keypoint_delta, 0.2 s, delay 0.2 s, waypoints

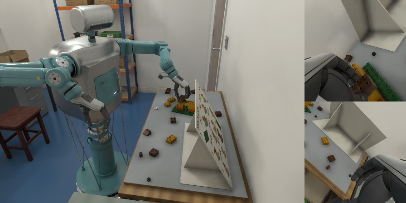R -226 433 647, 0 100 0, 98 0 -18, 43, tips 15 18 125, 21 76 125, 4 76 125. L 159 557 1097, 1 100 0, -89 1 46, 26, tips 16 -26 124, 21 -67 125, 4 -67 125. Base. Camera 659, -2 47 88, 100 4 0

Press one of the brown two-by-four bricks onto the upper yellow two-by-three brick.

R501500500i500500500m500500500 L501510500511500494486500508t502480494i499513497m501507498 B500500500
